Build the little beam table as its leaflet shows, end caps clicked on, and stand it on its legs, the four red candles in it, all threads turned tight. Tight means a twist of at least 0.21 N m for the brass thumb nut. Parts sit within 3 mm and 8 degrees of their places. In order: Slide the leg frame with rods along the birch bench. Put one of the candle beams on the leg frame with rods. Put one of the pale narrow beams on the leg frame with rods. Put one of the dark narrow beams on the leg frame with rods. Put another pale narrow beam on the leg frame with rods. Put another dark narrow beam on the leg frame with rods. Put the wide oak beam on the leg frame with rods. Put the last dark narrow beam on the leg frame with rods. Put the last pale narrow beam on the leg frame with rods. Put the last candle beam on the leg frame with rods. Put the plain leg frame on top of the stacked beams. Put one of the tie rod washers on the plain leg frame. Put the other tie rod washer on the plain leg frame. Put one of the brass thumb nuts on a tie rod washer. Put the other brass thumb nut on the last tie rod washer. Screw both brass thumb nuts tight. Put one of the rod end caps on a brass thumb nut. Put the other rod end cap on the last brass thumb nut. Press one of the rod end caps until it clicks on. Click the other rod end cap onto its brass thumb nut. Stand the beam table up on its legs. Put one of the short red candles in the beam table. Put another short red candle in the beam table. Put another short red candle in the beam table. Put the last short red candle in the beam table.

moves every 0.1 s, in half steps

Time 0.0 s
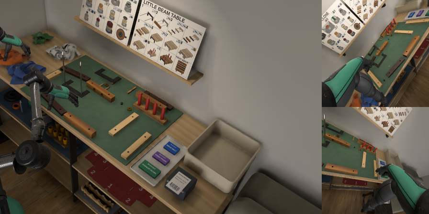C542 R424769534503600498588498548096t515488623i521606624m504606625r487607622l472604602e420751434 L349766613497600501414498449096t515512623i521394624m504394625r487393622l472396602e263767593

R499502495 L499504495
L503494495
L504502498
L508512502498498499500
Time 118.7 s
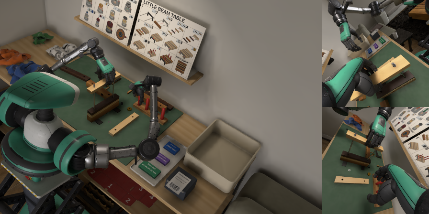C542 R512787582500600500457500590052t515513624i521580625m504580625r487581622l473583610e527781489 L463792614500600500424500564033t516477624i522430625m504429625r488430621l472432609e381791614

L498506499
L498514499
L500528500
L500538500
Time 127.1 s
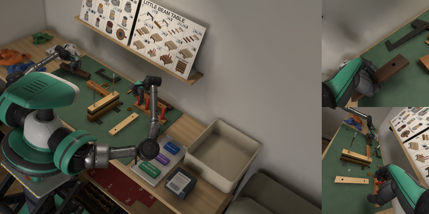C542 R512787582500600500457500590052t515513624i521580625m504580625r487581622l473583610e527781489 L405841700500600500453500412032t516476624i521429625m504429625r487429621l473432609e345804610

L500484500t499480495r500502500
L500494500498500499500t499481495i500513497
Li500512497m501505499
Lr500503499
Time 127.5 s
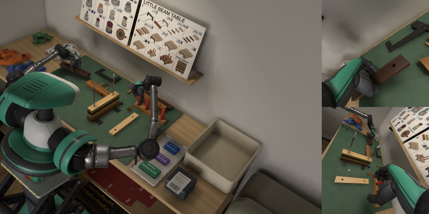C542 R512788582500600500457500590052t515513624i521580625m504580625r487581622l473583610e527781489 L405840700500600500453500412033t515477624i521429625m504429625r487429622l473432609e345803610

Lt500478494i500512497
L499490495500504500500t500477493i500513496m500506498
L499478486500510500500
L504454470502520501500
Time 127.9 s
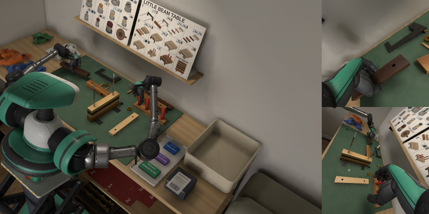C542 R512788582500600500457500590052t515513624i521580625m504580625r487581622l473583610e527781489 L405838698500600500449500414033t515477624i521429625m504429625r487429621l473432609e344802610

L513430450502534501500t501474492i500515496m500507498
L525412434500548500500t501472491i500516496r501504499
L537404422500556500500t501471491m500508498
L547404416500560500500i499516496
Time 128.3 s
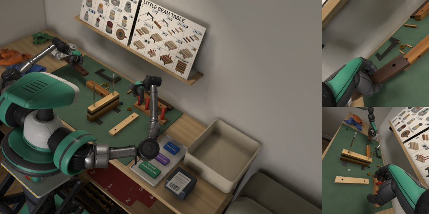C542 R512787582500600500457500590052t515513624i521580625m504580625r487581622l473583610e527781489 L411821685500600501424500434033t515477624i522429625m504429625r488429621l473432609e340799609

L555408414498562499500t501472491
L561412413498564499500
L564416412498564499500t501474492i500515496m500507498r500503499
L566418411500564500500e553478520
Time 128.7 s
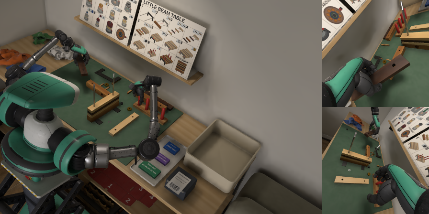C542 R512787582500600500457500590052t515513624i521580625m504580625r487581622l473583610e527781489 L422804668500600500404500472033t515477624i521429625m504429625r488429621l473432609e345796612

L569422411499562502500t501476493i500514497e560474520
L573426408499562502500e569474517
L576430408498562499500e577474515
L576432408498562499500t500477493m501506498e582470511
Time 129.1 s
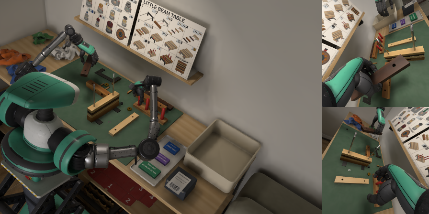C542 R512787582500600500457500590052t515513624i521580625m504580625r487581622l473583610e527781489 L437790650500600500401500514033t515477624i521429626m504429625r488429621l473432609e358791615

L577438406500560500500
L578444404500556500500
L580450401500554500500e581458497
L580460401500550500500t502478494i499513497r500502500e572458492
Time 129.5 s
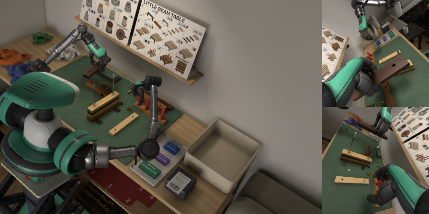C542 R512787582500600500457500590052t515513624i521580625m504580625r487581622l473583610e527781489 L452779631500600501414500551033t514477624i522429626m505429625r488429621l473432609e375784616

L578470400500542500500e570468488
L570486405498530499500
L559502416
L539516437
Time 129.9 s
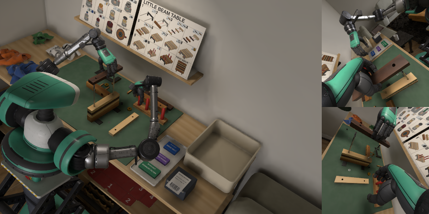C542 R513788582500600500457500590052t515513624i521580625m504580625r487581622l473583610e527781489 L466777613500600500424500565033t514477624i521429626m505429625r488429621l473432609e387780613

L522520459500500500500
L510514478
hold
hold
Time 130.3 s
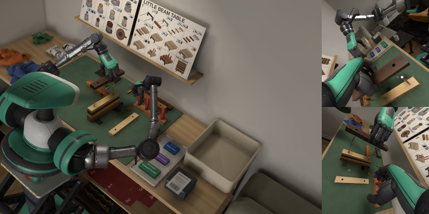C542 R512787582500600500457500590052t515513624i521580625m504580625r487581622l473583610e527781489 L468780609500600500424500565033t515477624i521429626m505429625r488429621l473432609e388783613

hold
L492498505
L487498511
L483500518
L482500519t503478493r500503499
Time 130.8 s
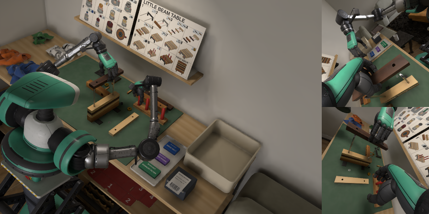C542 R512787582500600500457500590052t515513624i521580625m504580625r487581622l473583610e527781489 L466780611500600500424500565033t515477624i521429626m505429625r488429621l473432609e387783614

L480502518
L482502515
L489504510t502475493i499515496m500507498
L494504506t502474492i499516495
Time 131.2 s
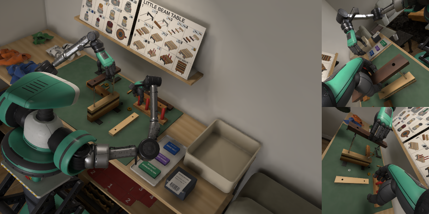C542 R512787582500600500457500590052t515513624i521580625m504580625r487581622l473583610e527781489 L463781614500600500424500565033t516476624i521429626m505429625r488430621l473432609e384784614

L497510501t502473492i499517495
L498514499t502474492
L500516500
L500516500
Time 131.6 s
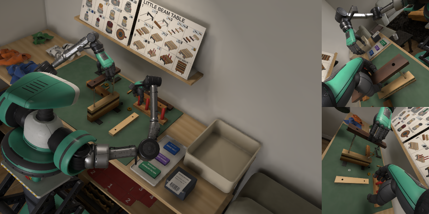C542 R512787582500600500457500590052t515513624i521580625m504580625r487581622l473583610e527781489 L463783614501600500424500565032t516476624i521429625m504429625r488430621l473432609e383785614

L500516500
hold
L501514503t502473492m500507498r500502500
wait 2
L501510503
L501504503
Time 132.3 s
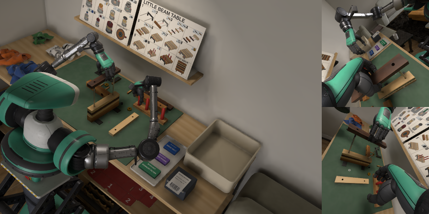C542 R512787581500600500457500590052t515513624i521580625m504580625r487581622l473583610e527781489 L462783614501600500424500565032t515476624i520429625m504429625r487430621l473432609e383786614

L502494501
L504486498
L509482489
L515482483
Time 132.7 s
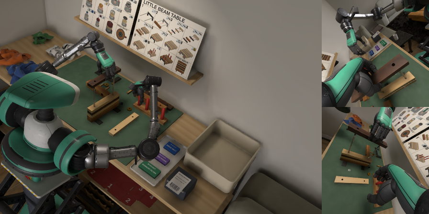C542 R512788582500600500457500590052t515513624i521580625m504580625r487581622l473583610e527781489 L463781614500600500424500565032t515477624i520429625m504429625r487430621l473432609e385784614

L520490477
L522496478e512494495
L517498482e506494497
L510498487
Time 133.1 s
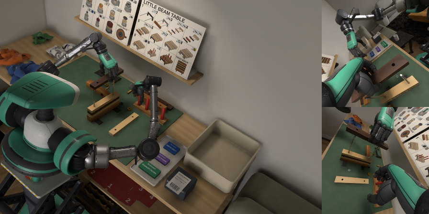C542 R512787582500600500457500590052t515513624i521580625m504580625r487581622l473583610e527781489 L467780610500600500424500565032t515477624i520429625m504429625r487430621l473432609e388782613

hold
L501500498
hold
hold
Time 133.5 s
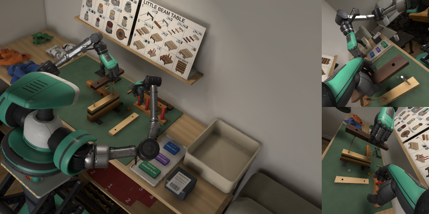C542 R512787582500600500457500590052t515513624i521580625m504580625r487581622l473583610e527781489 L468780609500600500424500565032t515477624i520429625m504429625r487430621l473432609e388782613

hold
L494498503
L488498509500502500500
L484500516t501474492i500516496r500503500
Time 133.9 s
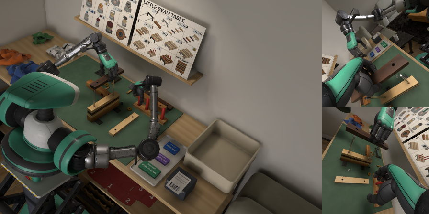C542 R512787582500600500457500590052t515513624i521580625m504580625r487581622l473583610e527781489 L467780610500600500425500566032t515477624i520429625m504429625r487430621l473432609e387783613

L482500519500504500500
L481502517
L483502513500504500500
L488504509
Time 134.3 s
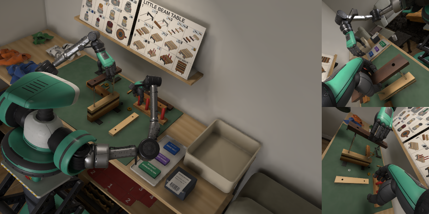C542 R512787582500600500457500590052t515513624i521580625m504580625r487581622l473583610e527781489 L463781613500600500426500568033t515477624i521429625m504429625r487430622l473432609e385783614

L494504506
L498510503
L500514500
L498516499
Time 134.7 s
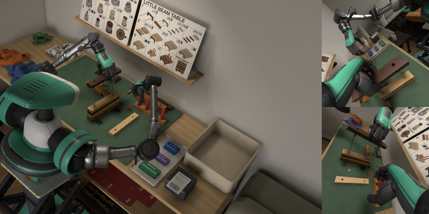C542 R512787582500600500457500590052t515513624i521580625m504580625r487581622l473583610e527781489 L463783614500600500426500568033t515477624i521429625m504429625r487430622l473432609e384784614

L498514499
L500510500r501504499
hold
hold
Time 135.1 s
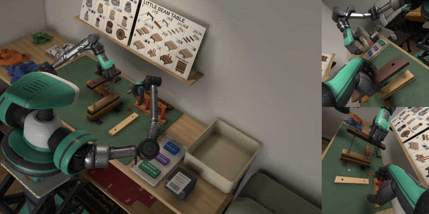C542 R512787582500600500457500590052t515513624i521580625m504580625r487581622l473583610e527781489 L463785614500600500426500568033t515477624i521429625m504429625r488430622l473432609e384786614

L498498499
hold
L498500499
L500506500
L500516500
L500526500
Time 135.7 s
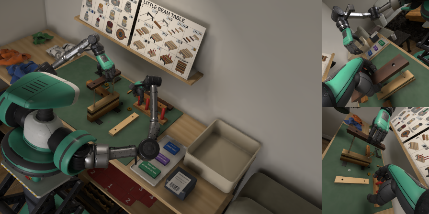C542 R512787582500600500457500590052t515513624i521580625m504580625r487581622l473583610e527781489 L463787614500600500426500568033t515477624i521429625m504429625r488430622l473432609e383787614

L500528500
L500522500
L498512499
L499504497
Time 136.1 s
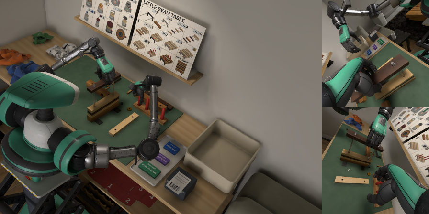C542 R512787582500600500457500590052t515513624i521580625m504580625r487581622l473583610e527781489 L463791614500600500426500568033t515477624i521429625m504429625r488430622l473432609e382790614

hold
hold
hold
L500504500
L500512500
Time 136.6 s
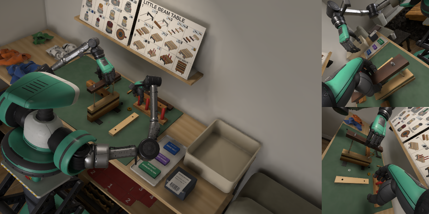C542 R512787582500600500457500590052t515513624i521580625m504580625r487581622l473583610e527781489 L463792614500600500426500568033t515477624i521429625m504429625r488430622l473432609e382790614

L500524500
L500532500
L500540500
L498544499e484520500
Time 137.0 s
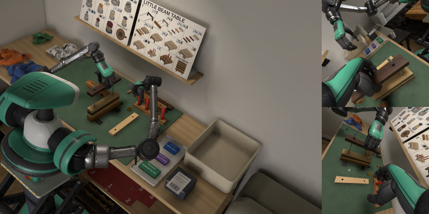C542 R512787582500600500457500590052t515513624i521580625m504580625r487581622l473583610e527781489 L463799614500600500426500568033t515477624i521429625m504429625r488430622l473432609e380794614

L498544499e484518500
L500544500e484518500
L500544500
L500544500
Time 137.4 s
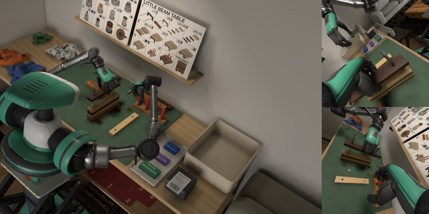C542 R512788582500600500457500590052t515513624i521580625m504580625r487581622l473583610e527781489 L463808614500600500426500568033t515477624i521429625m504429625r488430622l473432609e377798614

L500544500
L500544500
L500544500
L500542500
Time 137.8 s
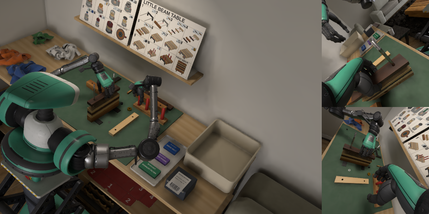C542 R512787582500600500457500590052t515513624i521580625m504580625r487581622l473583610e527781489 L463817614500600500426500568033t515477624i521429625m504429625r488430622l473432609e374802613

L500538500
L500532500t502475492i500515496r500504499
L500522500
L500514500t501481495i500512497m500505498r500503499
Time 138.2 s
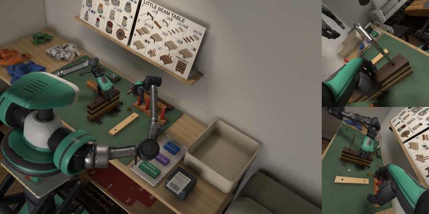C542 R512787582500600500457500590052t515513624i521580625m504580625r487581622l473583610e527781489 L463823614500600500426500568033t516477624i521429625m504429625r488430622l473432609e373805613

L500506500t500493499i500504500m500502500r500501500
Lt500501500i500499500m500499500r500499500l500499500
Lt500501500m500498500r500498500l500498500
Lt500501500i500498500m500498500r500497500l500497500
Lt500502500i500498500m500497500r500497500l500497500
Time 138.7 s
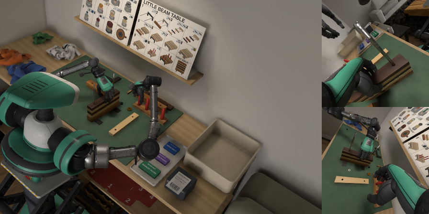C542 R512787582500600500457500590052t515513624i521580625m504580625r487581622l473583610e527781489 L463824614500600500426500568037t516479624i521427626m504427625r488428622l473430609e373806612

Lt499506500i499494500m500494500r500494500l500493500
Lt499508500i500492500m500493500r500492500l500489500
Li500495500
Lt500503500l500493500
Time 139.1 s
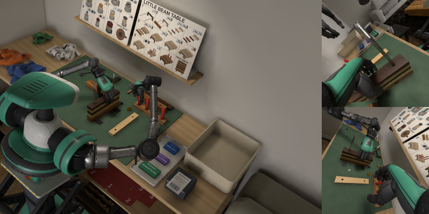C542 R512787582500600500457500590052t515513624i521580625m504580625r487581622l473583610e527781489 L463824614500600500426500568052t515487624i521420626m504420625r488420622l472419610e373806612

hold
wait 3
R500488500 L498486499
R500476500 L498468499
R498460499 L500440500
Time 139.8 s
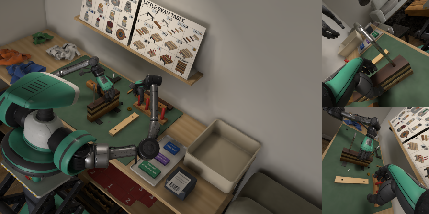C542 R513785582500600500457500590052t515513624i521580625m504580625r487581622l473583610e527780490 L463821614500600500426500568052t515487624i521420626m504420625r488420622l472417610e373805613

R498454499 L501420498
R499460497 L499414497
R500472500 L499424497
R500486500 L500446500
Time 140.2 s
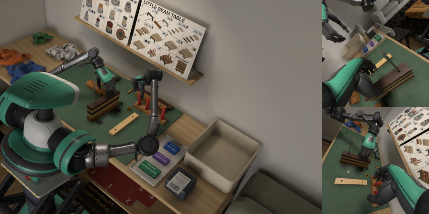C542 R512778582500600500457500590052t515513624i521580625m504580625r487581622l473583610e526777493 L463806614500600500426500568052t515487624i521420626m504420625r488420622l472417610e377798614

L500466500
L500484500
hold
hold
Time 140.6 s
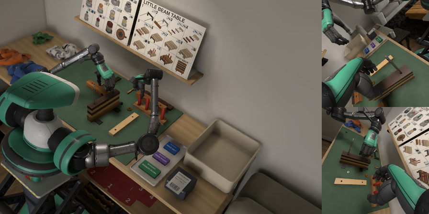C542 R512777582500600500457500590052t515513624i521580625m504580625r487581622l473583610e526776493 L463801614500600500426500568052t515487624i521420626m504420625r488420622l472417610e379796614

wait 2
B500500501
B499503508
B498508522
B496514540
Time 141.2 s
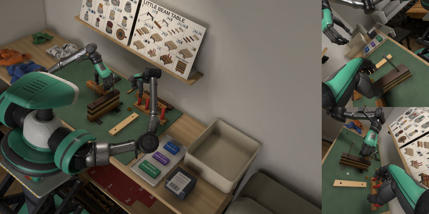C542 R508778586500600500454500589052t515513624i521580625m504580625r487581622l473583610e525776496 L457801616500600500424500565052t515487624i521420626m504420625r488419622l472417610e375796614

B493519555
B491523566
B491526573
B491526577
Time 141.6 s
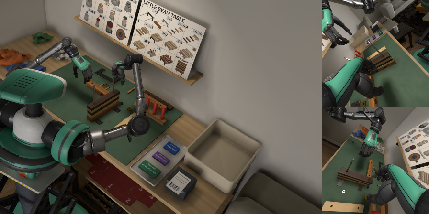C542 R479777608500600500438500578052t515513624i521580625m504580625r487581622l473583610e515776521 L424801628500600500413500550052t515487624i521420626m504420625r488419622l472417610e347796611

B489526575
B488525569
B489523557
B492521542
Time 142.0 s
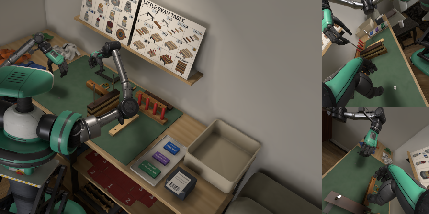C542 R448778625500600499424501564052t515513624i521580625m504580625r487581622l473583610e499776545 L390802633501600500405501532052t515487624i521420626m504420625r488419622l472417610e315796599

B495518524
hold
hold
hold
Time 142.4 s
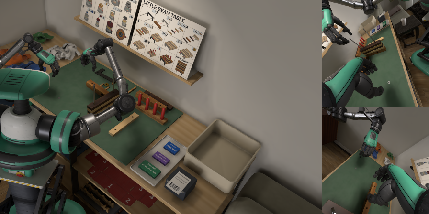C542 R442777625500600500420500560052t515513624i521580625m504580625r487581622l473583610e495776554 L383801631500600501403500526052t515487624i521420626m504420625r488419622l472417610e307796593

hold
hold
hold
hold
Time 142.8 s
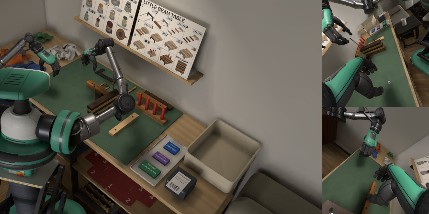C542 R441777627500600500420500560052t515513624i521580625m504580625r487581622l473583610e495776554 L383801632500600500403500526052t515487624i521420626m504420625r488419622l472417610e308796593

hold
hold
hold
hold
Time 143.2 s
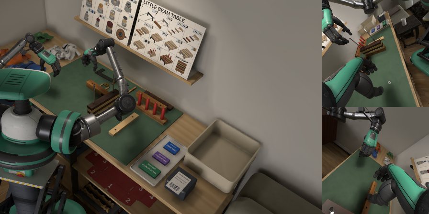C542 R442778627500600500420500560052t515513624i521580625m504580625r487581622l473583610e495776554 L383801632500600500403500526052t515487624i521420626m504420625r488419622l472417610e309796593

R498504499e496516507 L499504497e505510503 B500500500
R500522500e490548522 L500522500e515540506
R503544502497500501500e488580532 L502544501497500501500e522570510
R502558504e487596534 L501558503e521586515
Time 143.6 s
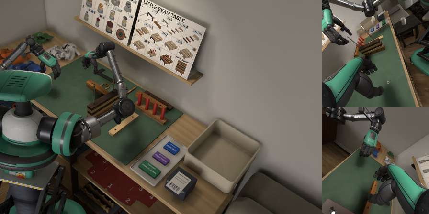C542 R442783627500600499420500560052t515513624i521580625m504580625r487581622l473583610e493785557 L383807632500600499403500526052t515487624i521420626m504420625r488419622l472417610e310803594

R491558507e489594535 L493560508e517584515
R501548498e489584531 L502546497e514576515
R505536491e489572531 L505534491e511566516
R502526489e488566532 L501526491e512560519
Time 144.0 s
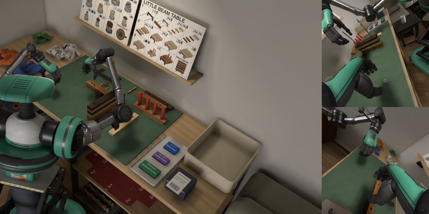C542 R442793627500600499420500560052t515513624i521580625m504580625r487581622l473583610e491802564 L383817632500600499403500526052t515487624i521420626m504420625r488419622l472417610e313819597

R497510494503500499500e486550531 L498512496503500499500e514548520
R496498495e488526521 L497500498e512524512
hold
hold
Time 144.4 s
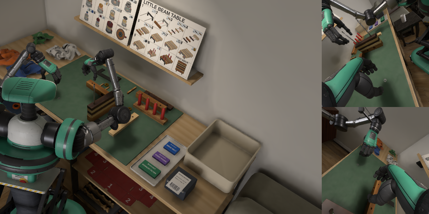C542 R442793627500600500420500560052t515513624i521580625m504580625r487581622l473583610e489809568 L383817632501600500403500526052t515487624i521420626m504420625r488419622l472417610e315824600

hold
hold
R512506500500504500500e517496487
R529506494502510501500i500501500m500501500r500501500l500501500e534494469
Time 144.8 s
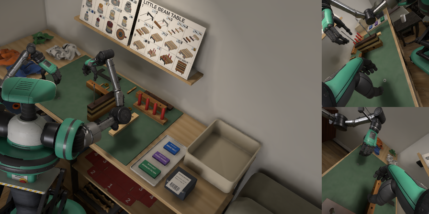C542 R443794626500600500421500561052t515513624i521580625m504580625r487581622l473583610e490808567 L383818633500600500403500526052t515487624i521420626m504420625r488419622l472417610e315825600

R562508490504522500500e546502453
R586514495506532501500e550512443
R605522507509540501500
R615526517509546501500
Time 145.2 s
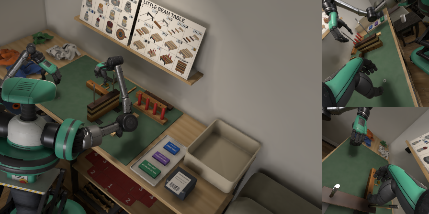C542 R461798627500600505437496577053t515513624i521581625m504581625r487582622l473584610e500810557 L383818632500600500403500526052t515487624i521420626m504420625r488419622l472417610e316825600

R617526523510548499500
R617526525508548498500
R615528529509546496500
R613530532509548496500
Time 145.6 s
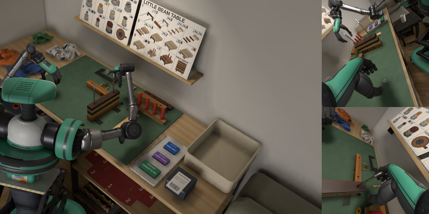C542 R484803632504599510465492593053t515513624i521581625m504581625r487582622l473584610e506812546 L383818632501600500403500526052t515487624i521420626m504420625r488419622l472417610e316825600

R611532536509548496500
R611532536509550496500
R610534537509550493500
R608536538510552492500
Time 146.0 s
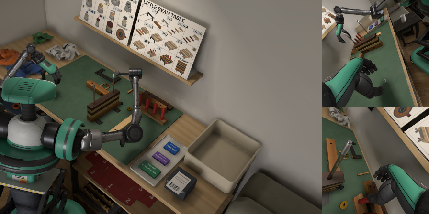C542 R507810640511598513498487599053t515513624i521581625m504581625r487582622l473584610e508814541 L383818632500600500403500526052t515487624i521420626m504420625r488419622l472417610e316825600

R607542540508552491500
R606546537508554491500e497504505
R601552534506556490500
R592554529506556490500
